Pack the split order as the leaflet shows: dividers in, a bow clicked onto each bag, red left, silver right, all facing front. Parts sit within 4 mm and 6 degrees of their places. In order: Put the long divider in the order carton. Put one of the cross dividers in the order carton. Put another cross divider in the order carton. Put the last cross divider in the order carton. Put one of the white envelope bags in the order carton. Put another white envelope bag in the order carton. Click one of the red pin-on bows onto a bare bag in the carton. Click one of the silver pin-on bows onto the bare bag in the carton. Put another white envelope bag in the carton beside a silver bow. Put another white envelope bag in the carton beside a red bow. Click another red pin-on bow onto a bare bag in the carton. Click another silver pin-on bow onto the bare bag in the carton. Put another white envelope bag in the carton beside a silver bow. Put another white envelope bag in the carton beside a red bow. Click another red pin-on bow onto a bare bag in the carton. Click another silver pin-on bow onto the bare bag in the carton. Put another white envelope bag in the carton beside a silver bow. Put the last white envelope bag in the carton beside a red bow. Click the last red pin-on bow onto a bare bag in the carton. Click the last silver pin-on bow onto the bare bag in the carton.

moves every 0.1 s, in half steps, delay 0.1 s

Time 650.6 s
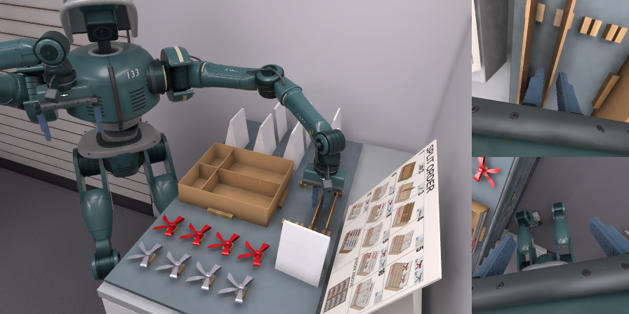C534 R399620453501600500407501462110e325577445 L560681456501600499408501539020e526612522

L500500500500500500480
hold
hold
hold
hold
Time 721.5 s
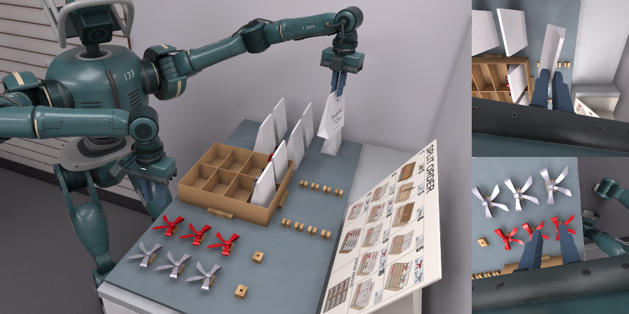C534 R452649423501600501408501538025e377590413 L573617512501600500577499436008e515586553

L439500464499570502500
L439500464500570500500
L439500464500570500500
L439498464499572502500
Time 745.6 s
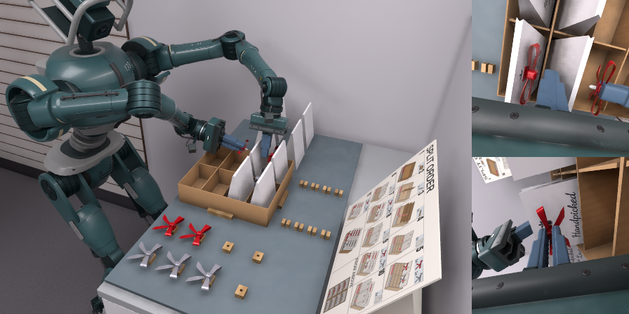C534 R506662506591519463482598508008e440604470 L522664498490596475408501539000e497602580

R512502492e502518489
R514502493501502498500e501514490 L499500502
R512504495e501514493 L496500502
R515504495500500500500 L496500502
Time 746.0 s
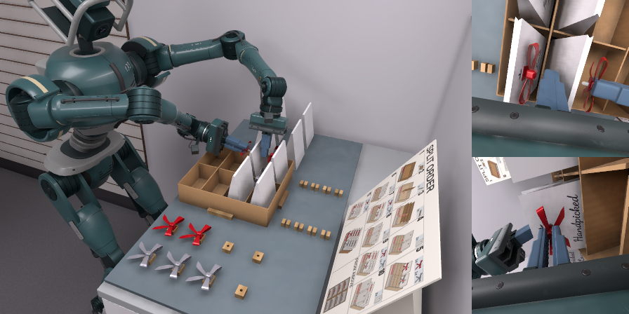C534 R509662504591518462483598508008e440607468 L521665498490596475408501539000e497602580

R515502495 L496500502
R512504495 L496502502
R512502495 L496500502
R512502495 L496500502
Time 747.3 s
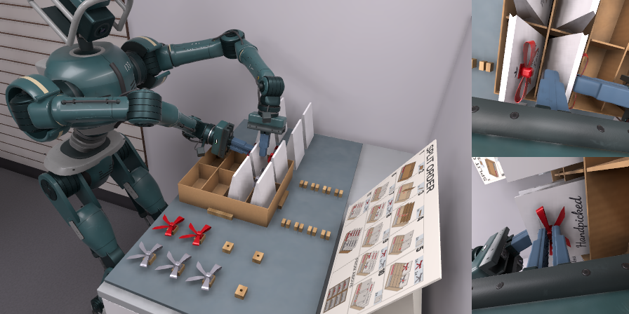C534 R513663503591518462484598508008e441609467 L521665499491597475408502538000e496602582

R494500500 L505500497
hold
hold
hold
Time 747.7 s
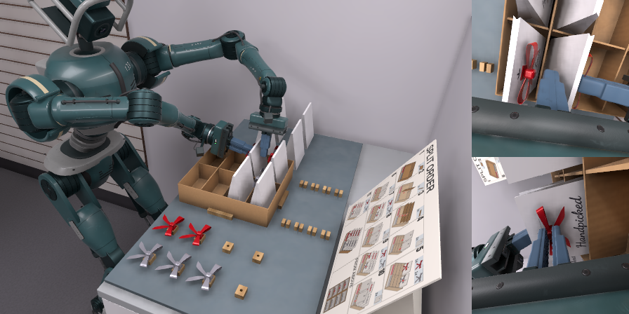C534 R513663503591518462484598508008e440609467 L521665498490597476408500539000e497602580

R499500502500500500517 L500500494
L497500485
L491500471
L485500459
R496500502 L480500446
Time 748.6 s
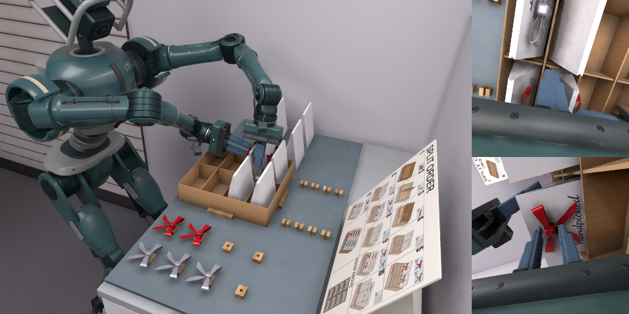C534 R510662504590519462483598508025e440608467 L515665483490597476408500539000e496601567

R443492465512500526500 L474500438
R445492435517500538500 L479500448
R446494412521500549500 L484500460
R448494398521500555500 L493500478
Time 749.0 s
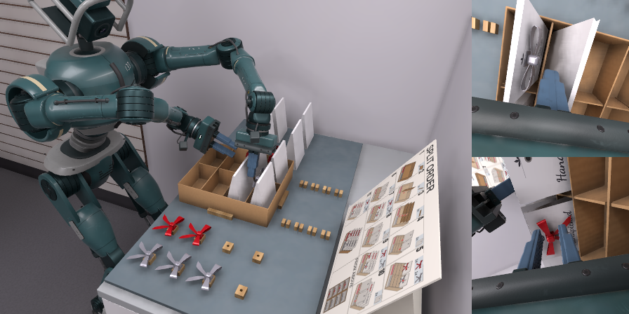C534 R498661497585538464465593515025e437601454 L510664470490597476408500539000e494602555

R451496395523500556500
R459500391521500552500
R470506390519500545500
R481512387517500538500e425496425
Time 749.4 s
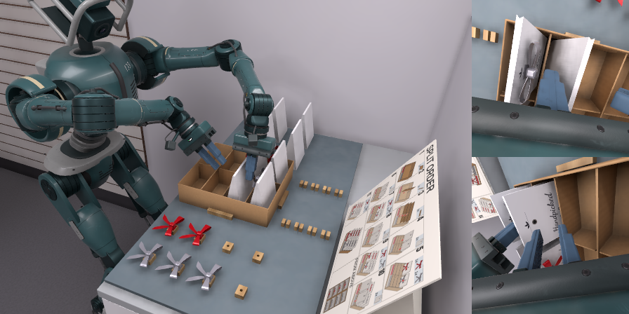C534 R488660475564572473433569528025e421593428 L509664467490597476408500538000e494602553

R491516384514500533500
R497518384511500530500
R497520384511500530500
R498520385512500529500
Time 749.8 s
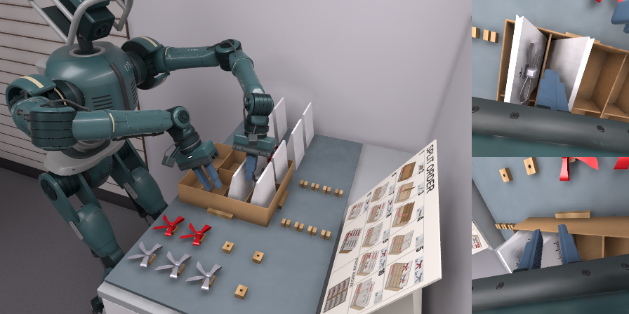C534 R486663451544588482419547534025e407594414 L509664467490597476408500538000e494602553

R498518385512500529500
R498518385511500528500
R498518385511500528500
R497518387511500528500
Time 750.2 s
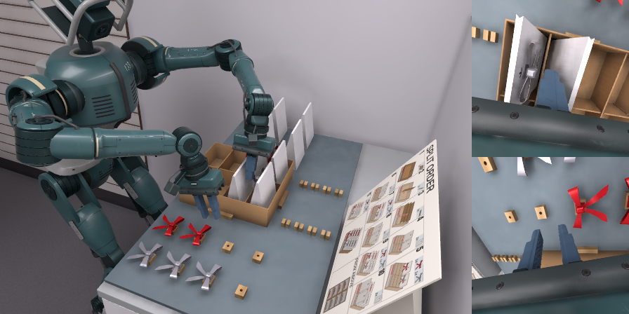C534 R485667427524597490411526538025e402600409 L509664467490597476408500538000e494602553

R499520391509498526500
R500524408507498522500
R500530429506500518500
R499532455504500511500
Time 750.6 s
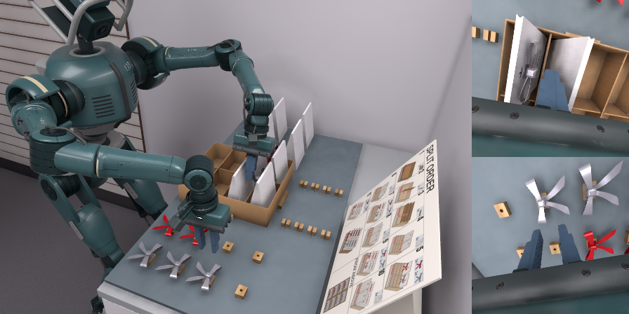C534 R485671404506600498408506538025e407607411 L509664467490597476408500538000e494602553

R500530476
R499518492499500502500
R500508497
hold
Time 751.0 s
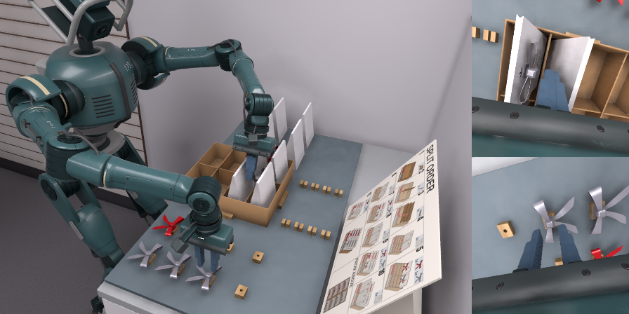C534 R485677398500600500408500538025e412611414 L509664467490597476408500538000e494602553

hold
R503516500
R503530500
R500532500500502500500
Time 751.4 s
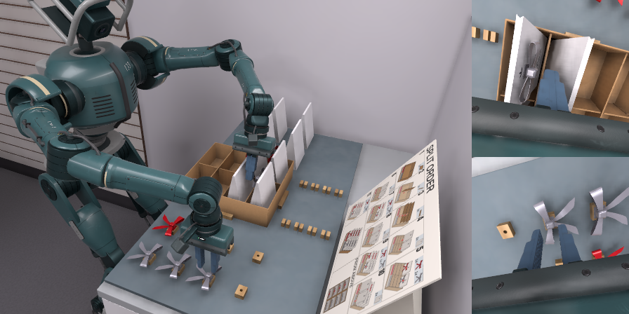C534 R485678398500600500408500538025e412612414 L509664468490597476408500538000e494602553

R500524500
R500520500
R500522500
hold
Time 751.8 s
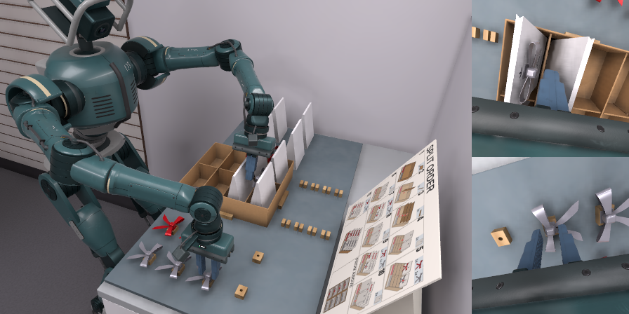C534 R485684398500600500408500539025e413615414 L509664467490597476408500539000e494602553

R500504500
hold
R500500500498500499483
hold
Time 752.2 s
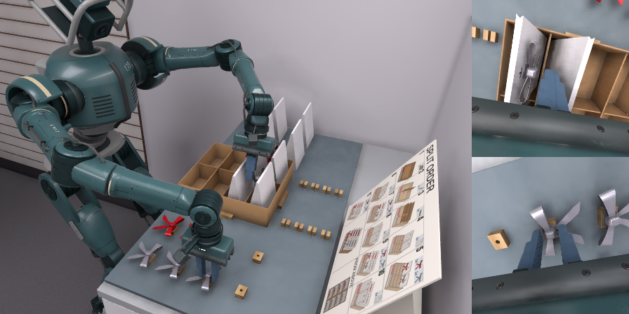C534 R485686398500600500408500539025e413616415 L509664468490597476408500538000e494602553

hold
hold
hold
hold
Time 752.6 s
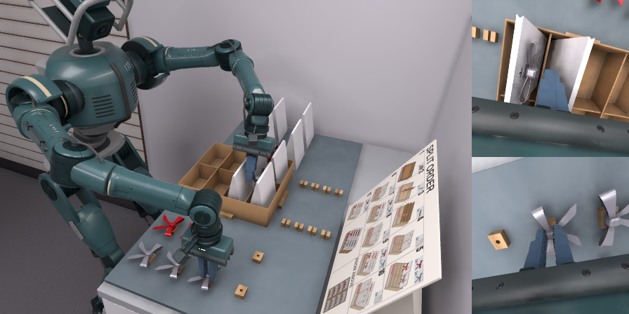C534 R485686398501600499408501539013e412616414 L509664467490597476408500538000e494602553

hold
hold
R500500500500500500496
hold
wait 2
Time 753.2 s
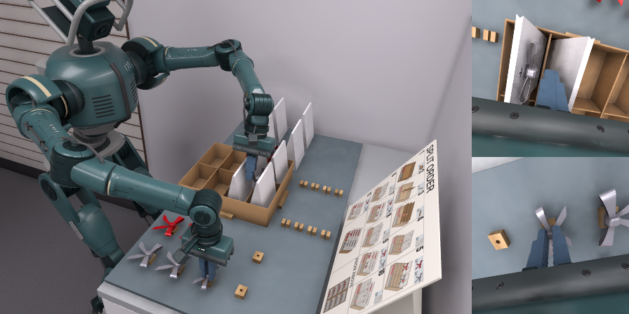C534 R485686398501600499408501539008e412616414 L509664467490597476408500538000e494602553

hold
R500494500
R500484500503498500500
R500466500
R500448506500500497500
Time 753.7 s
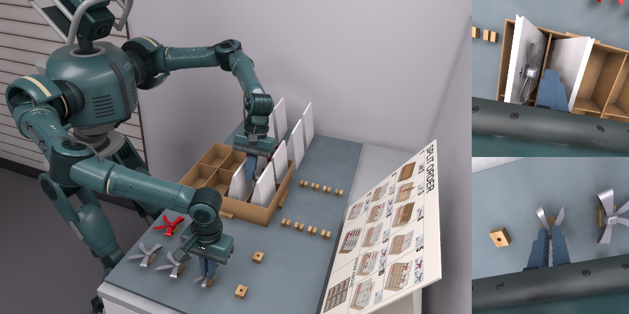C534 R485683398501600500408501538008e412615414 L509664467490597476408500538000e494602553

R500434524497500492500
R498430546495500485500e456442475
R497438571490500475500e445442472
R497450592488500468500
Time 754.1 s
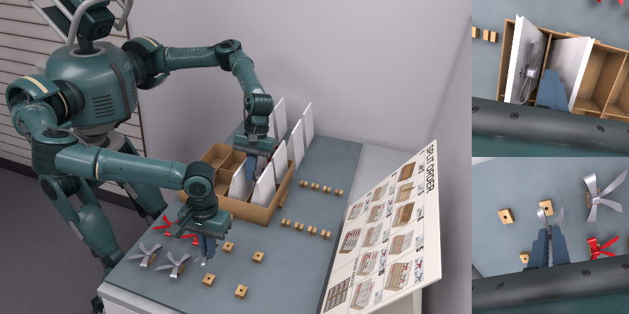C534 R485670405509600497408510538008e407607411 L509664467490597476408500539000e494602553

R497458608486500464500
R498458616486500461500
R498458619484500460500
R498458619484500460500
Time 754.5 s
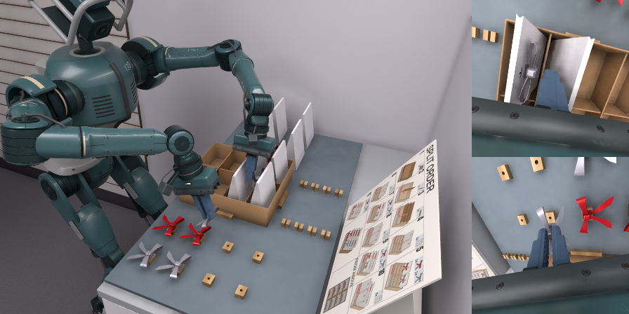C534 R484660427535592486415538536007e397597407 L509664467490597476408500539000e494602553

R500466616484500457500
R503478613482500453500
R508496607477502446500
R515512602476502439500
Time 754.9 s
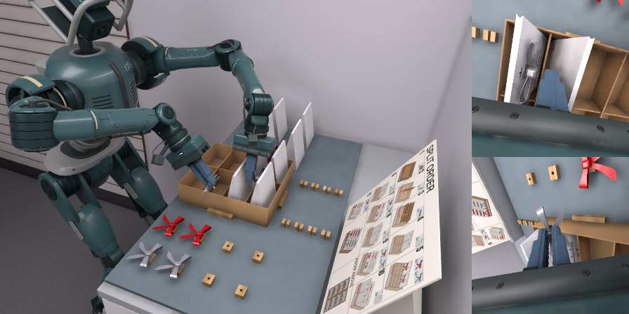C534 R484654452563574474432568528007e401592411 L509664468490597476408500538000e494602553

R522522598475500437500
R523526593475500437500e612560594
R523524575480500446500e600520617
R527520552485500459500e578482627
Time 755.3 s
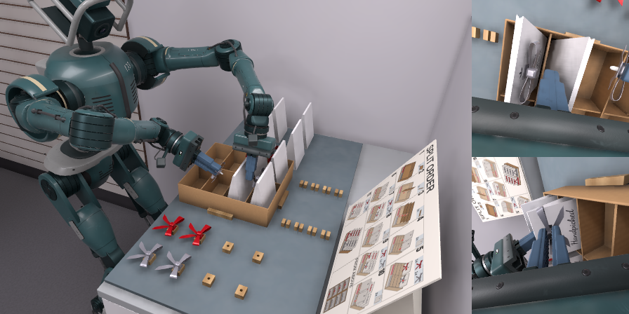C534 R488659472587535464468594513008e422601426 L509665467490597476408500538000e494602553

R529510522492500475500e542474586
R524506502496500489500e516490537
R512504495
R504502498
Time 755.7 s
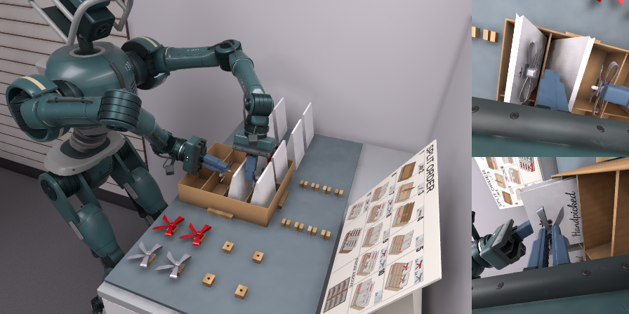C534 R494661476591518462484598508008e433599444 L509665467490597476408500539000e494602553

hold
hold
R505502497 L499500502
R511502496 L499502502500502500500
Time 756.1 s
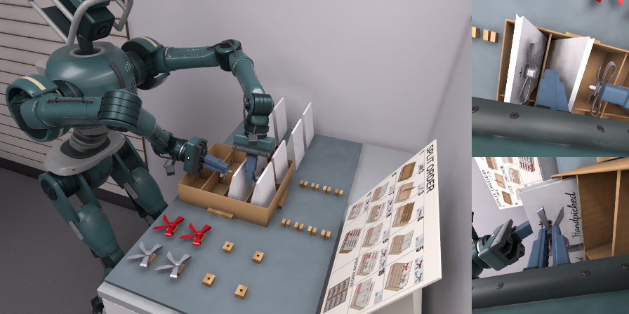C534 R494662476591518462483598508008e433599444 L509664467490597476408500539000e494602553

R515502495 L499502502
R514502493 L499500502
R514504493 L497500503
R514502493e502498507 L496500502
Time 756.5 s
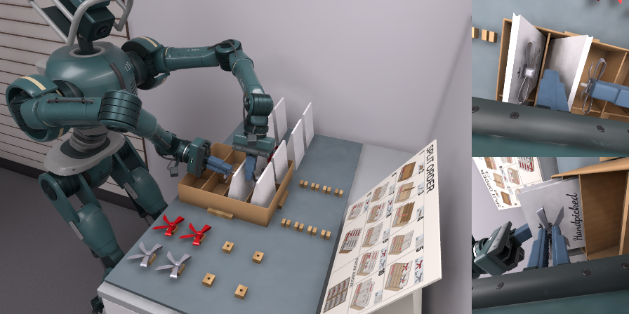C534 R497662474591519462483598508008e433599444 L509665468490597476408500539000e494602553

R514502496 L496500502
R514502496 L496500502
R512504495 L496500502
R510502495 L496500502
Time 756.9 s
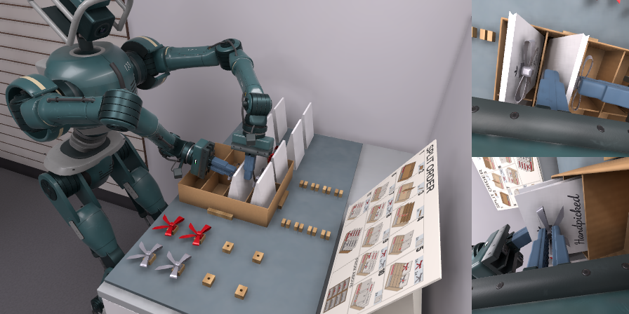C534 R500663473591518462483598508008e433599444 L508665468490597476408500539000e494602554

R508502497 L496500502
R511504496e502496507 L493500502
R512504495
R514504493 L487500502
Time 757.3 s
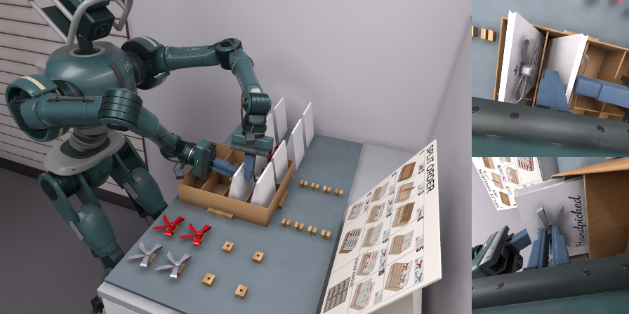C534 R501663473591518462484598508008e433599445 L508665469491597475408501539000e494601554

hold
hold
R507504495 L492500501
R500502497 L496500499
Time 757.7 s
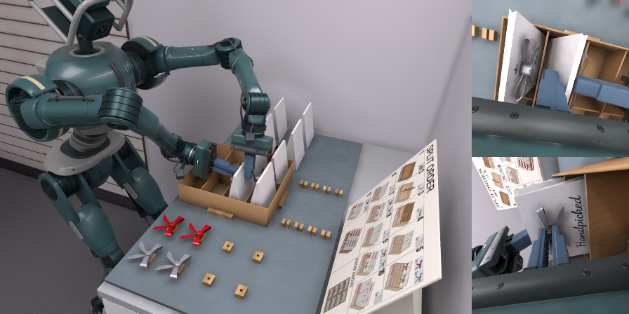C534 R501663473591518463484598508008e433598445 L508665469492597475408502539000e494601555

R498502499 L500500497
R496500499 L504500495
hold
R497500500
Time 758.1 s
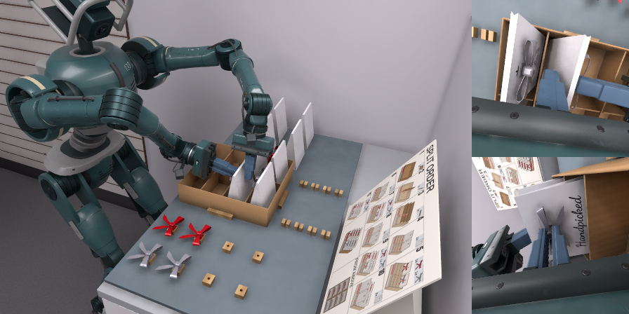C534 R500663473591518462484598508008e433598445 L508665468490597476408500539000e494602554

hold
hold
R499502502500500500517 L503494500
L504484498
R500500500 L504464498
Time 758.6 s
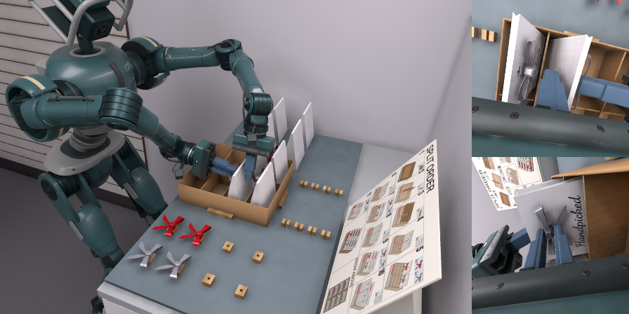C534 R500663473591518462483598508023e433598445 L509663468490597476408500539000e494601553

L501450498
R496498502 L501446498
R488496505 L502454501500500500530
R471494506502500504500 L505466507
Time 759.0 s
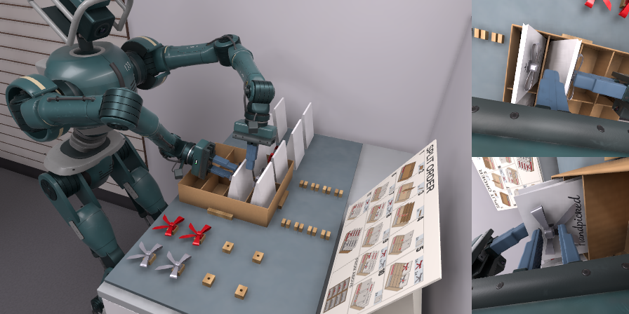C534 R500663473591518462483598508025e433598445 L509654468490597476408500539000e493598553

R455490503505500510500 L511478518501500498500
R443486483509502523500 L524482536504500498500
R439482458516502540500 L539482559507500498500
R438480428521500558500e398412404 L553486582508500497500e503484552
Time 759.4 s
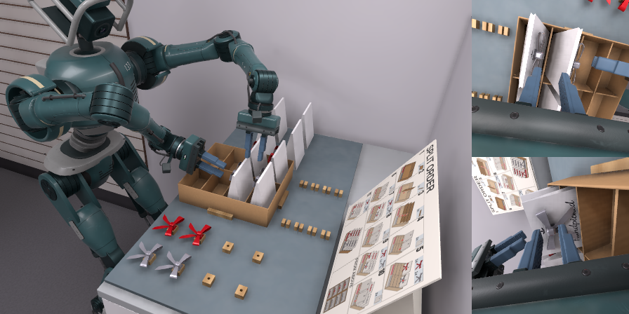C534 R488660470586536463467593515025e426590436 L514649475491597478408500539030e494595558

R439480408527500570500e363406401 L560492596510500495500
R442478408529500570500e358436407 L560496596511500496500
R447478415531500566500e374488413 L558498592511500496500
R445478411529500564500e395516426 L561498592511500496500
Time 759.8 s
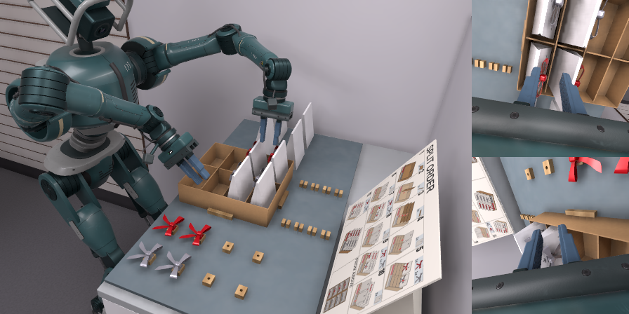C534 R477656454562573473432568529025e405577421 L525647493494599484408501539030e494593567

R440478401528500566500e415522446 L564498600512500495500
R438480400526498562500e439522464 L566496604512498495500
R438484400523498556500e461524475 L566494604512498495500
R445488408519500548500e479520482 L563498599511500496500
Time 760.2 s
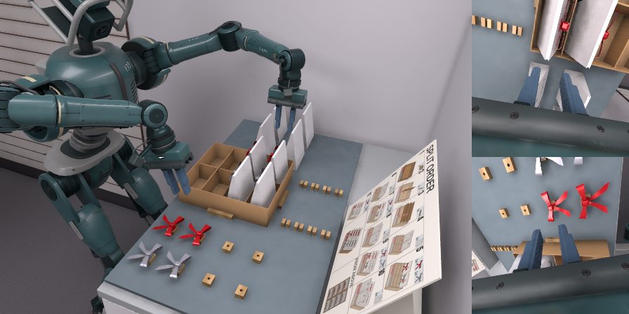C534 R465651434524597490411526537025e386581409 L539646513497600492408501539030e495593577

R456490425514500539500e492514491 L555506587510500495500
R472494452509500526500 L543514566508500497500
R487498478 L529518543
L516514521504500498500
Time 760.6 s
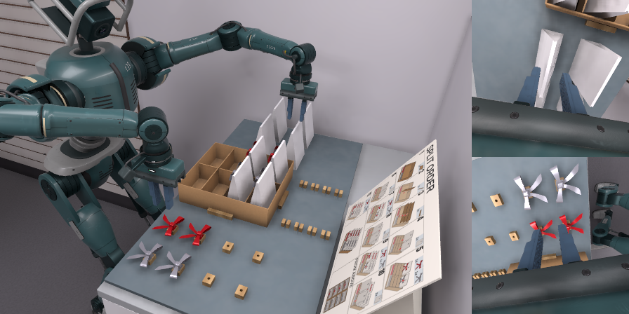C534 R457649420501600501408500538025e383585406 L550648530500600498408501539030e495595583

L505508510
hold
hold
L500502497
L500516497
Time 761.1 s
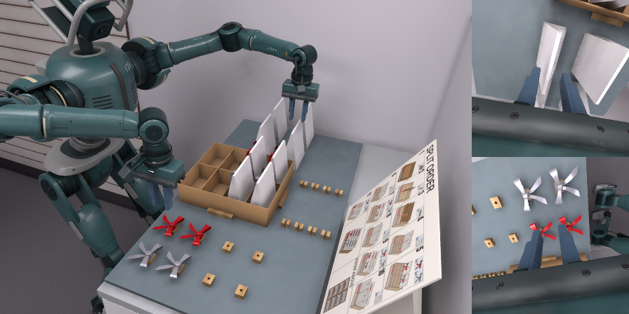C534 R457649420501600500408500538025e383585406 L551649532501600500408501539030e495596583

L500532497
L500536500
L500530500
L500526500
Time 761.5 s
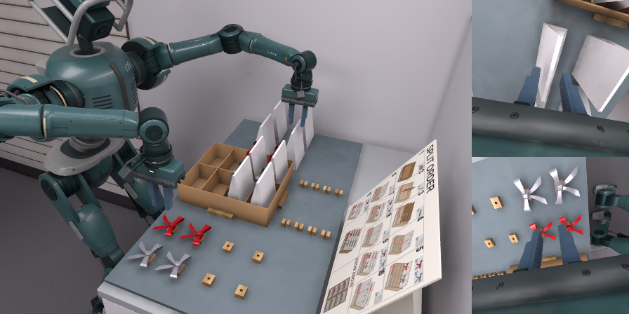C534 R457649420500600500408501538025e383585406 L551655531501600500408501539030e495598583

L499524502
L502516501
hold
L500500500499502502500
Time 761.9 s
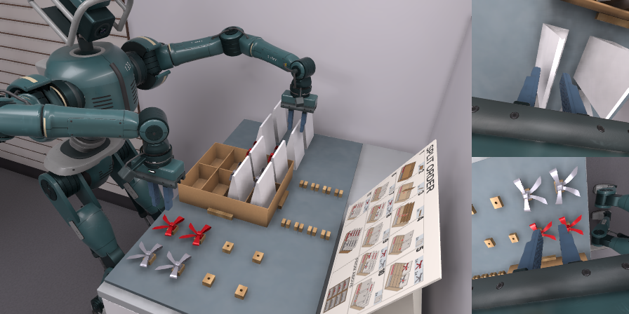C534 R457649420501600500408501538025e383585406 L551659531501600500408501539030e496600583

L498500499499502502477
L500500500500500500500
L500500500
hold
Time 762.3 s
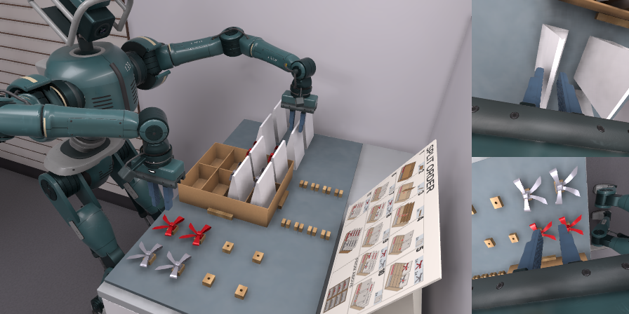C534 R457649420501600500408501538025e383585406 L551659531500600499408500539017e496600583

hold
hold
L500500500500500500496
hold
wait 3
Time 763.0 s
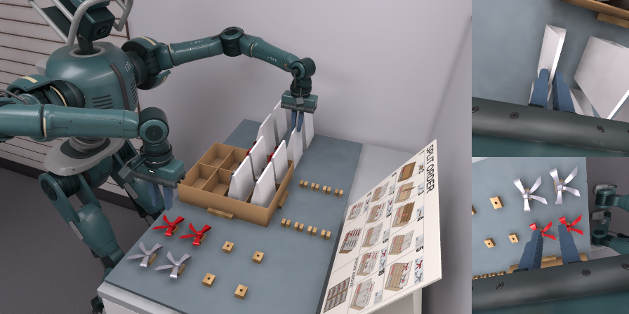C534 R457649420501600500408501538025e383585406 L551659531501600499408501539008e496600583

L500492500
R498502499 L500478500
L500452500
L500428500
L500404500
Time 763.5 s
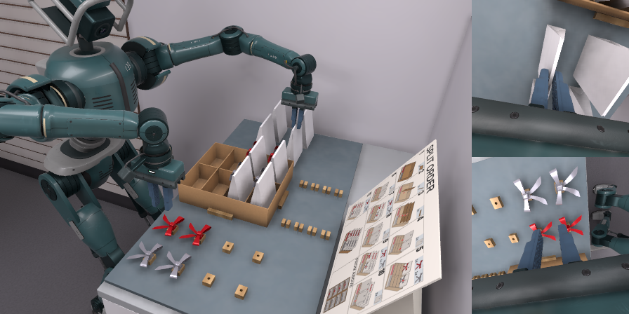C534 R457650420500600500408501538025e383585406 L551655531500600499408501539008e495598583

L500386500
L497380497
L491386492
L474408478e484454473
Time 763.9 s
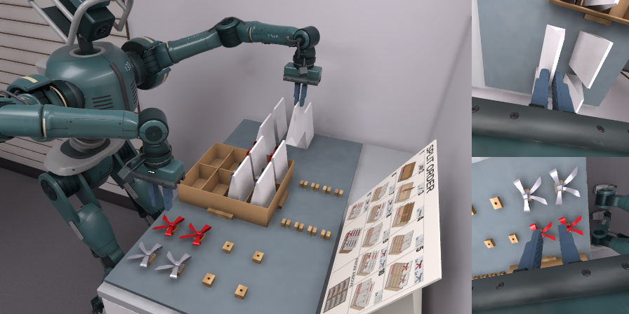C534 R457650420500600500408501538025e383585406 L551632531501600499408501539008e493590580

L457432461
L435462441
L418484427
L407496421
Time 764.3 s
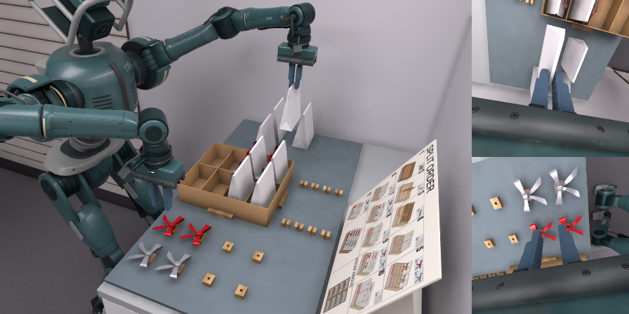C534 R457650420500600500408501538025e383585406 L542617524501600499408501539008e490582576

L406498419
L406500416
L406500416e487478463
L406500416e485476456
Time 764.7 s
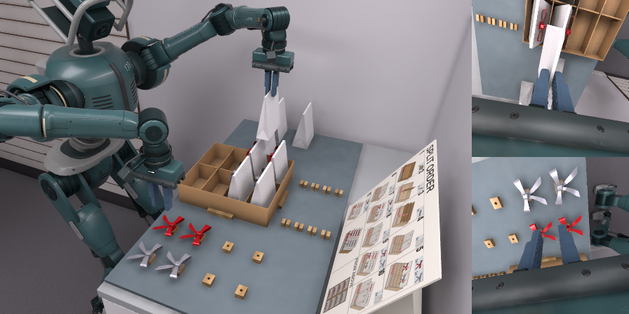C534 R457650420500600500408500538025e383585406 L522617507501600500408501539008e489579573

L406500416e483480449
L407500418e483484443
R500500500501502498500 L409502419e480486441
L420510431
